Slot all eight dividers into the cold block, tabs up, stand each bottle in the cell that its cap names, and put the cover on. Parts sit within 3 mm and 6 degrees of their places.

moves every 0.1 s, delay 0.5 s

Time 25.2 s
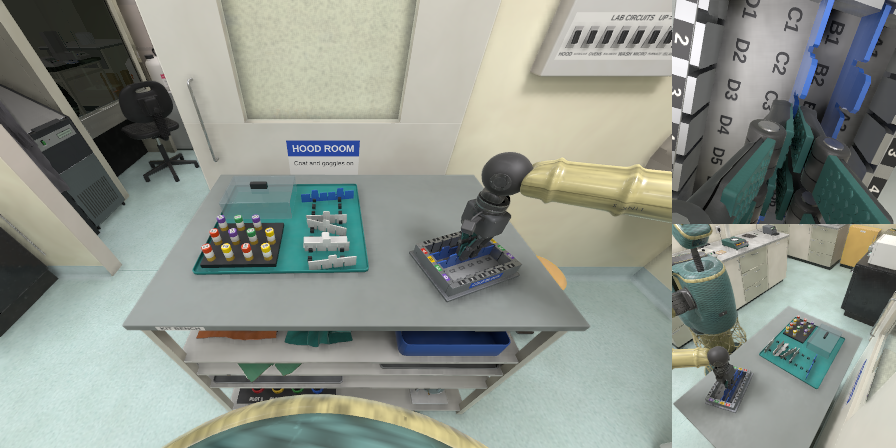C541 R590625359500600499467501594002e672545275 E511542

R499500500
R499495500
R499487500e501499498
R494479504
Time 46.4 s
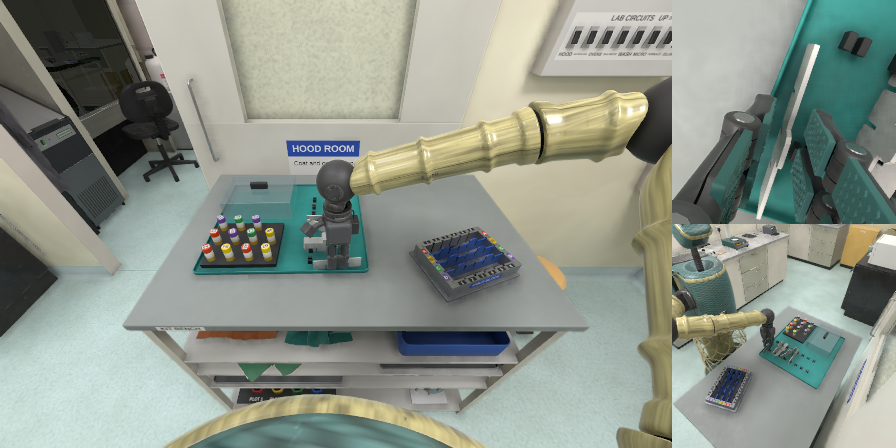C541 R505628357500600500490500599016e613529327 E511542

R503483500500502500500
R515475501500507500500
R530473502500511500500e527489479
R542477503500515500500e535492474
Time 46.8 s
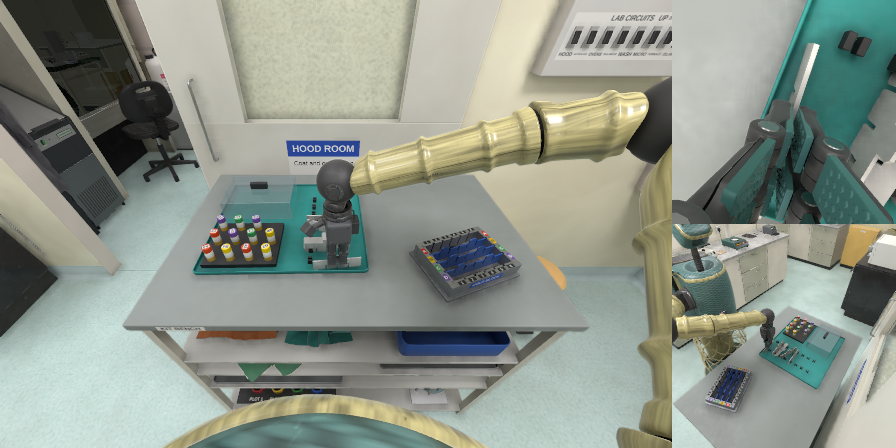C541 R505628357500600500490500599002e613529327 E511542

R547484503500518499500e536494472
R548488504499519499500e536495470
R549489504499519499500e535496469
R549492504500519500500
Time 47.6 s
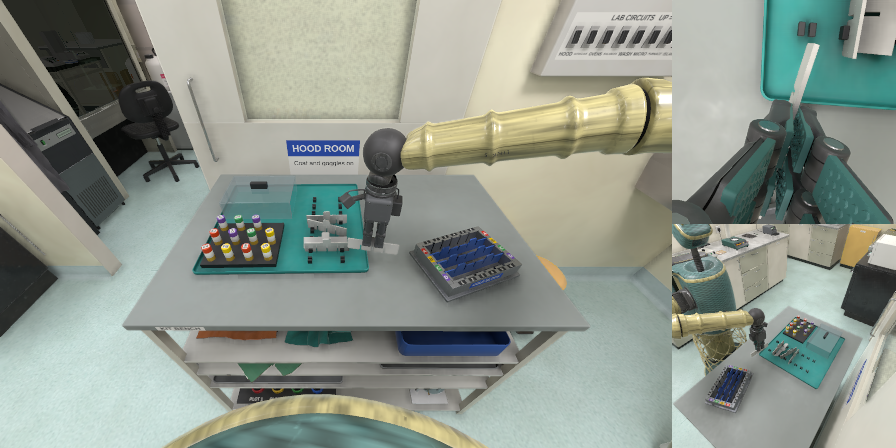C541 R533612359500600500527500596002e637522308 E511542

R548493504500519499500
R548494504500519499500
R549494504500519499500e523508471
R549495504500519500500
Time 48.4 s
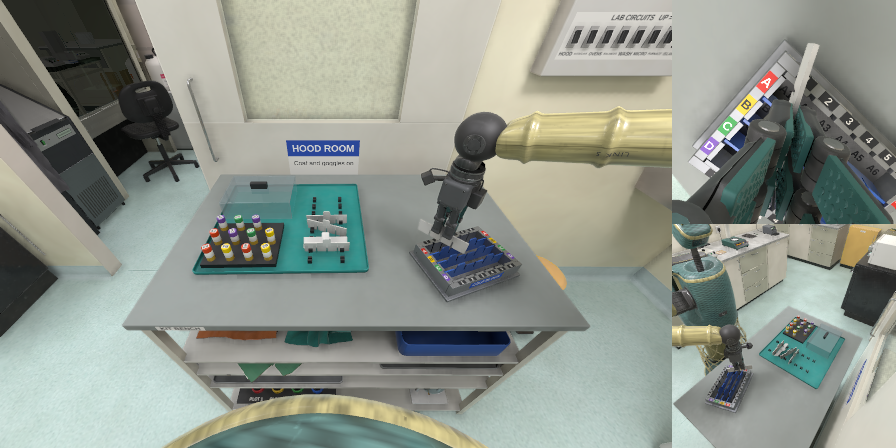C541 R576606362499600500575500566002e661525280 E511542

R526512502500510499500
R514512502500506499500
R505509501
R500505500
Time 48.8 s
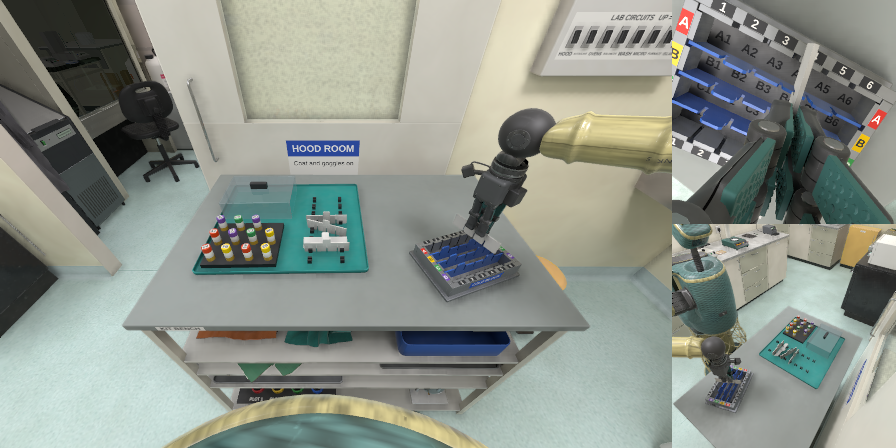C541 R596606364499600500590501543002e669529269 E511542

hold
hold
hold
hold
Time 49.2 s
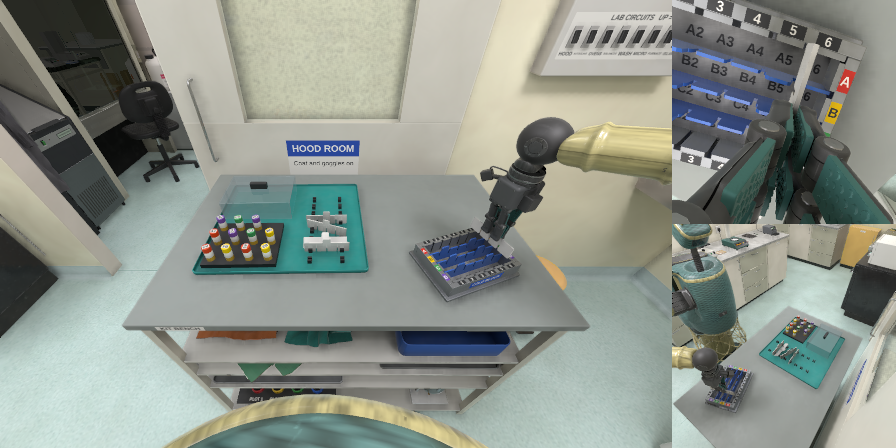C541 R604611364500600500594500534002e671531267 E511542

hold
R499499500
hold
R499499500
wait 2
R500505500
R501510500
R501513500
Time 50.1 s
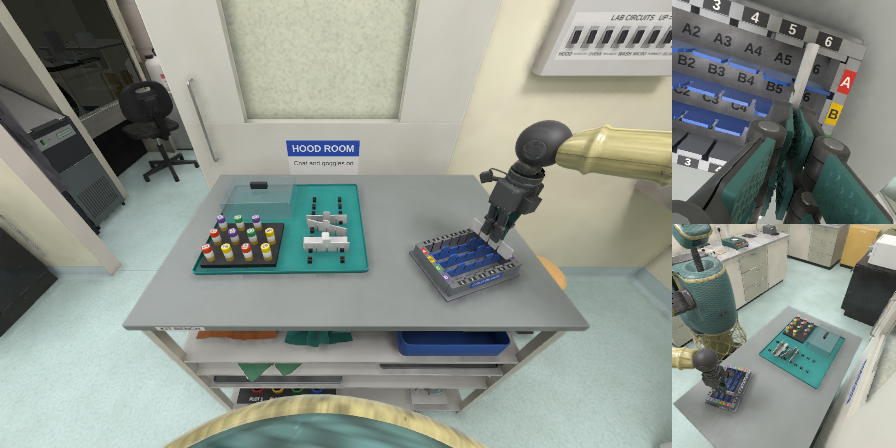C541 R604612364500600500594500534002e671531267 E511542

R500514500
R499515500e502508503
R499515500
R500515499
R500514500
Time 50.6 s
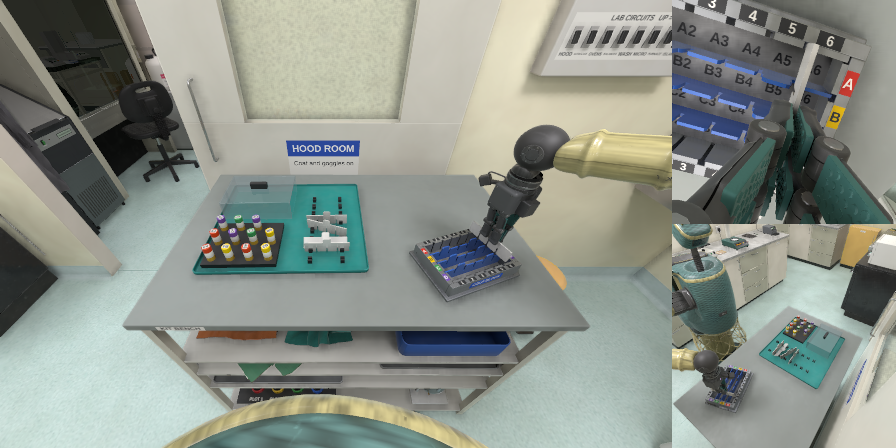C541 R604615364500600500594500534002e671533268 E511542

R499511500
R499507500
R499503499
hold
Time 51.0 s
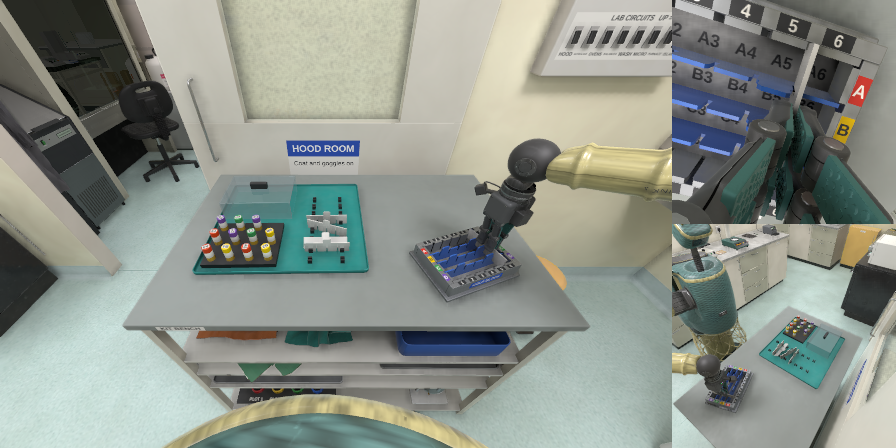C541 R604622364500600500594500534002e671536269 E511542

R500500500
R500500500500500500500
hold
R499500500
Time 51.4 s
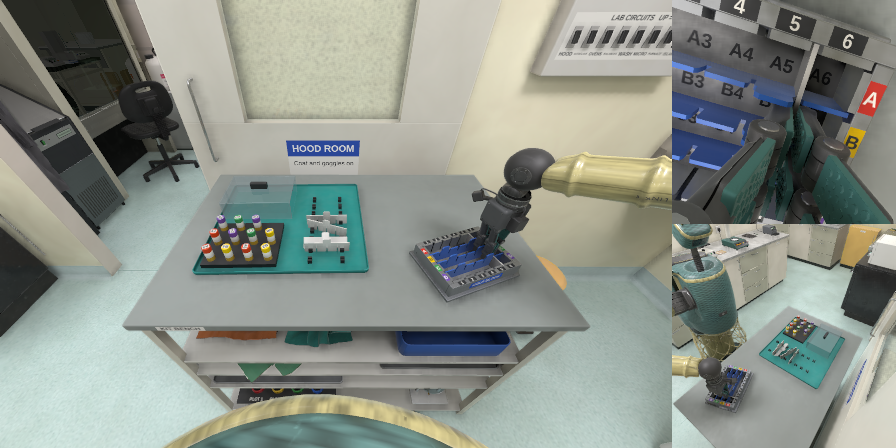C541 R604626364500600500594500534002e671537270 E511542

R499500500500500500518
hold
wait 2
R500495500
R500487500
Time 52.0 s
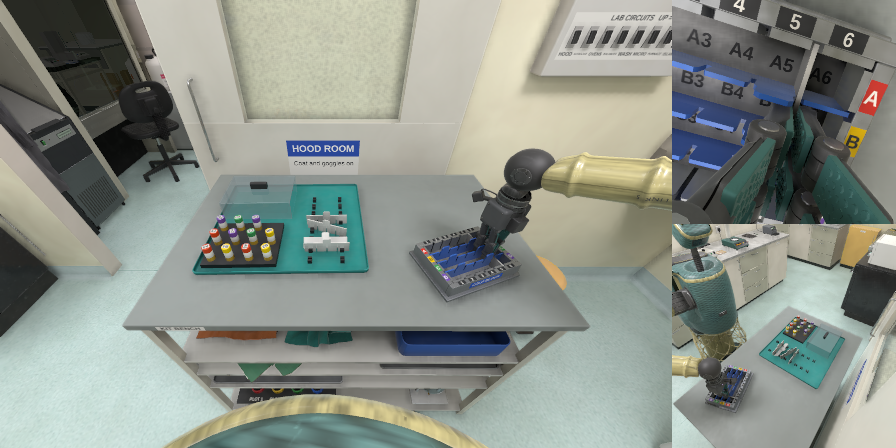C541 R604626364500600500594500534003e672537270 E511542

R493479500500498500500
R481473501500494500500
R466474503500489500500
R453483503500485500500
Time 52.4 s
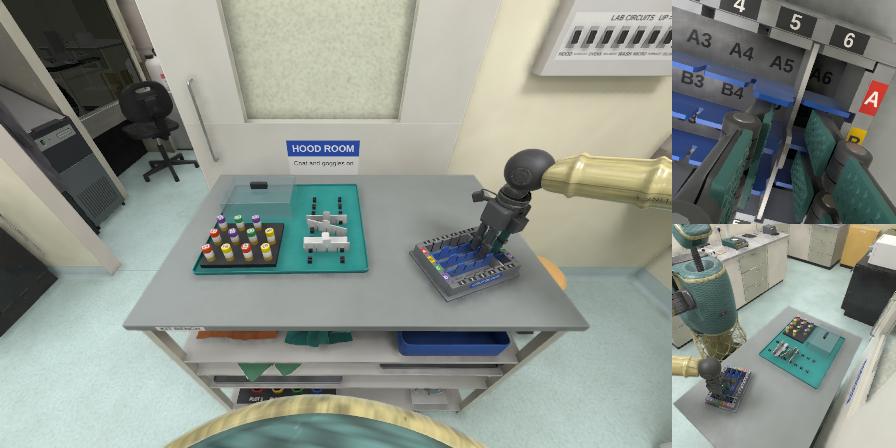C541 R604625364500600500594500534024e672536269 E511542

R447493504500483499500e478489532
R446497504500482500500
R446498503499482500500
R446498503500482500500
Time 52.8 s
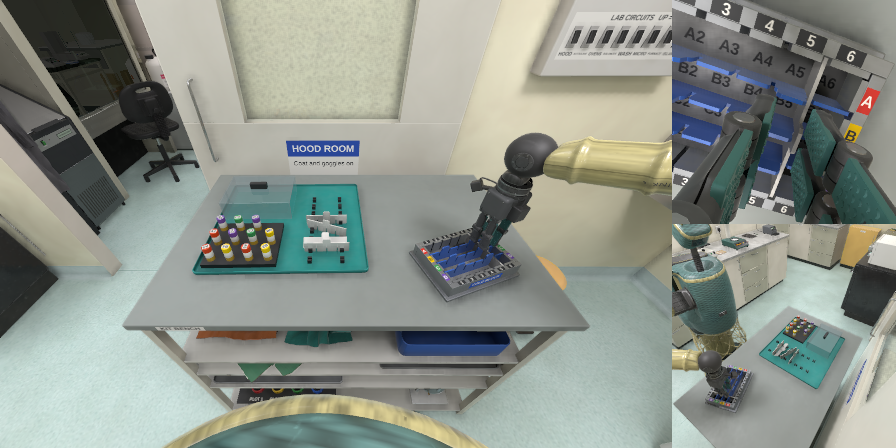C541 R597615365500600500591500542024e668531272 E511542

R444499504500482501500
R445500504500482501500
R446500503500482501500
R445500503500482500500e467499534
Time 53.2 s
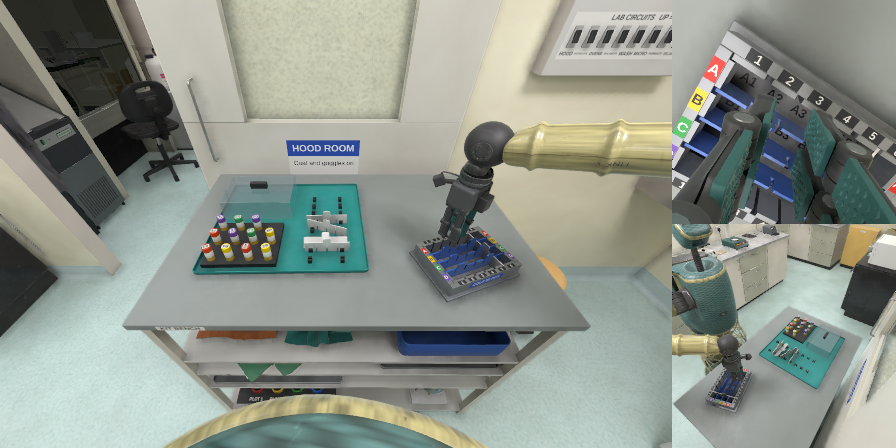C541 R573612367501600500576500564024e657526286 E511542

R445499504500482500500
R446500504500482501500
R446501503500482501500
R445500504500482501500
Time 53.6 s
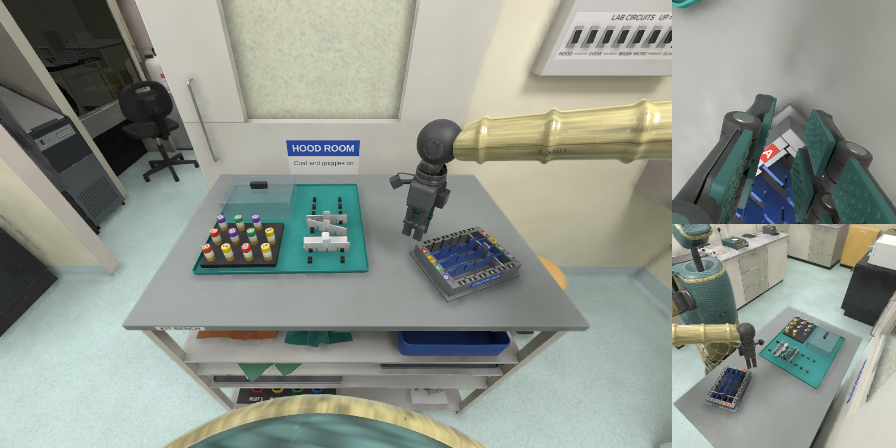C541 R549612368500600500556500583024e644522301 E511542

R446502504500482500500
R450505503500483500500
R457506502501486501500
R466509502501489501500
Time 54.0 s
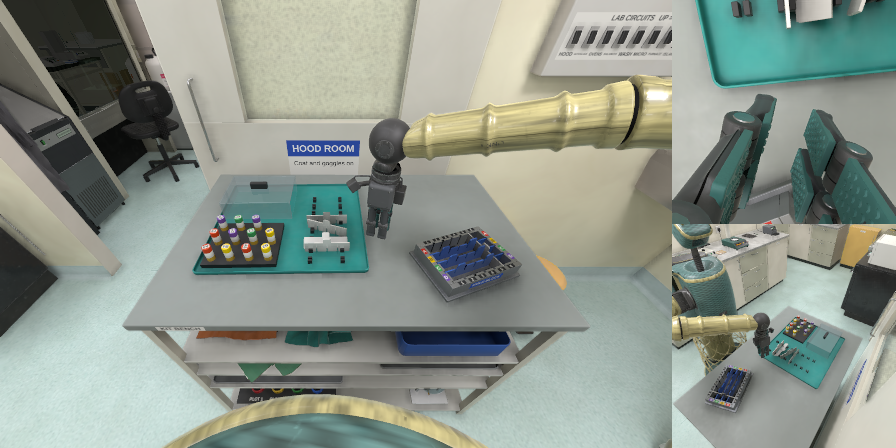C541 R525612370500600500531500595024e627522316 E511542

R477509502500492501500
R487509501500496501500
R495506500
R499502500500499500500
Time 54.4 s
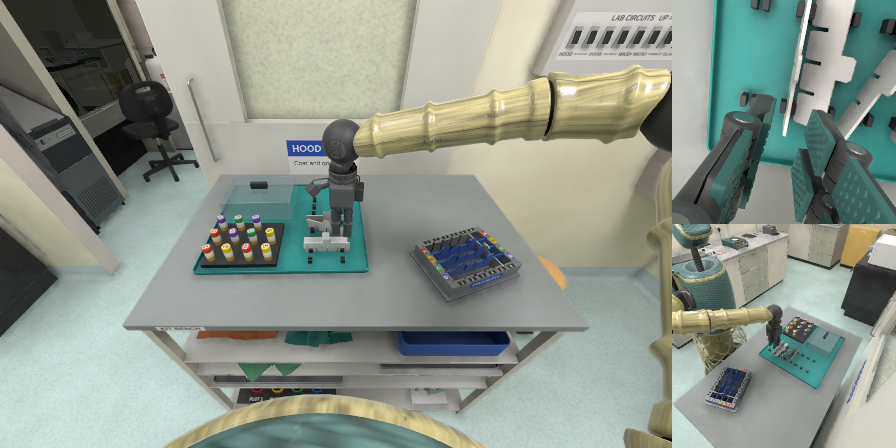C541 R504614371501600500506500600024e610524327 E511542

R500500500
hold
hold
hold
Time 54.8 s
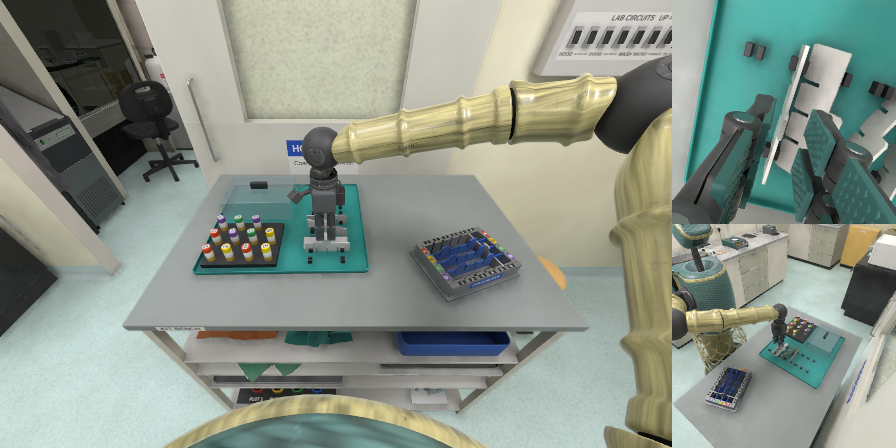C541 R497618372500600500499500600024e604527330 E511542

hold
R501500500
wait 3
R500506500
R501513500500501500500
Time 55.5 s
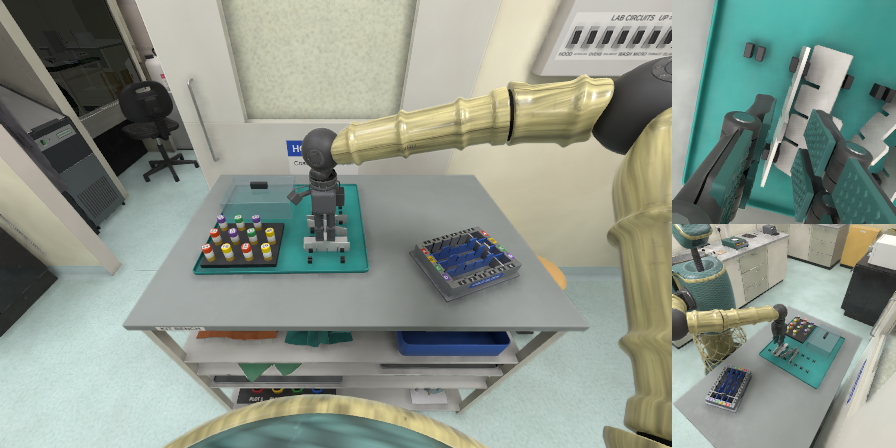C541 R497618372500600500498500600024e604527331 E511542

R501518500
R500519499
R500515499
R500509500
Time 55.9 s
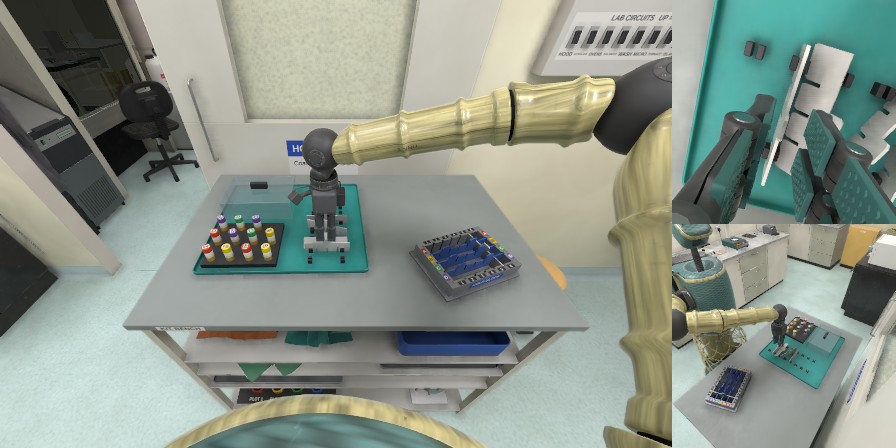C541 R497618372500600500498500600024e604527331 E511542

R500504500
hold
hold
hold
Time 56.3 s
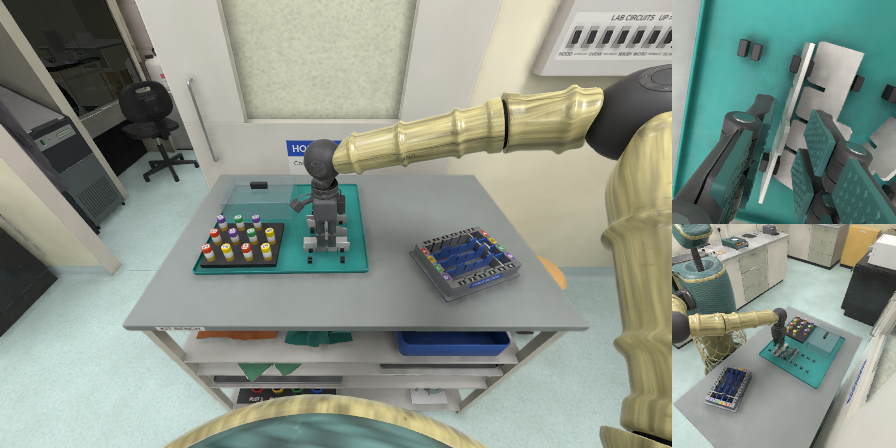C541 R497626372500600499499501600024e604531332 E511542

R500499500500500500476
hold
hold
hold
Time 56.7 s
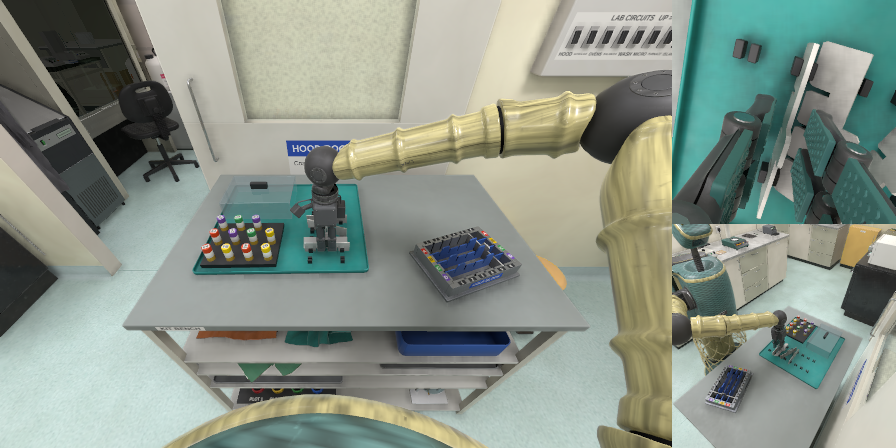C541 R497628372500600500499500600024e604531333 E511542

hold
hold
R500492500
R503484499501501500500
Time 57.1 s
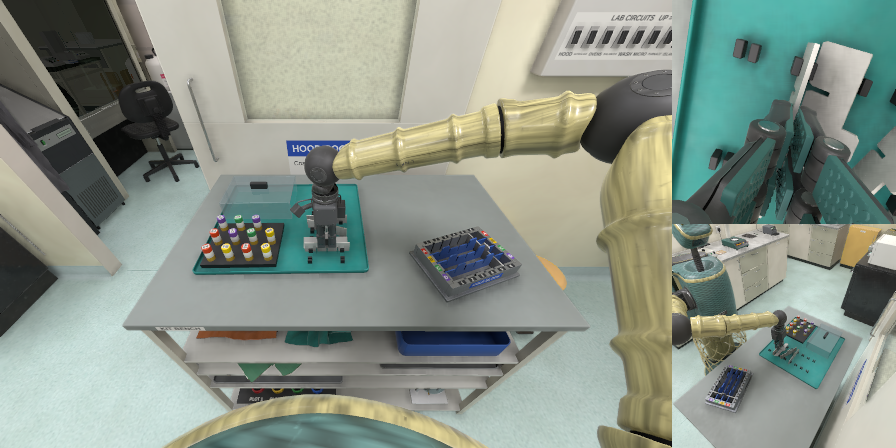C541 R498627372500600500499500600002e604531333 E511542

R516479498501506500500
R530479496500511500500
R543481496499515500500e537491478
R548486495499517500500
R549489496500518500500
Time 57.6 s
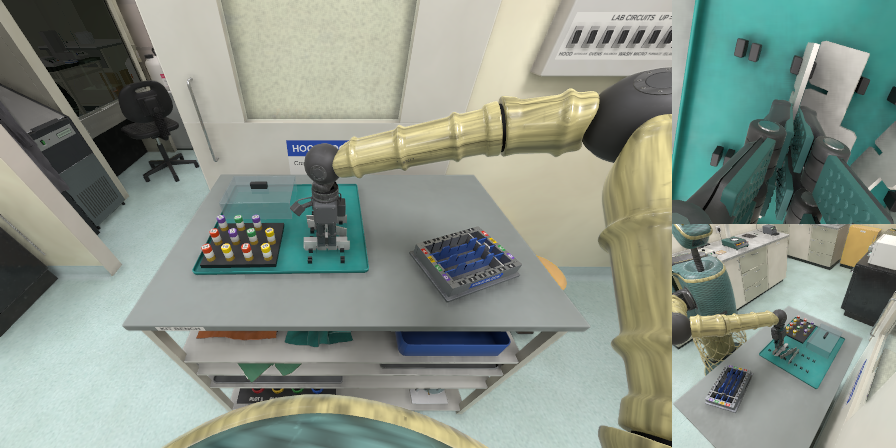C541 R498624372500600500499500600002e605529331 E511542

R549490495500517499500
R550491495499517499500
R550491495500518500500
R550492495500518500500
